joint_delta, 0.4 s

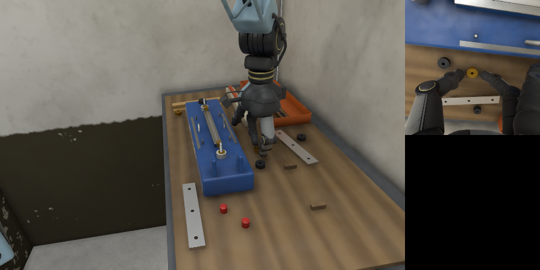R joints 30 46 28 100 -31 42 -43, 730 -113 44, 0 0 -100, 54 84 0, 34, tips 0 -30 176, 30 120 161, 0 27 178, -30 124 157. Torso joints 497. Camera 196 -491 455, 57 65 -50, 72 -69 -7

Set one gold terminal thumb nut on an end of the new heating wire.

R496508494499496491503485t500504500i500505496m500495500
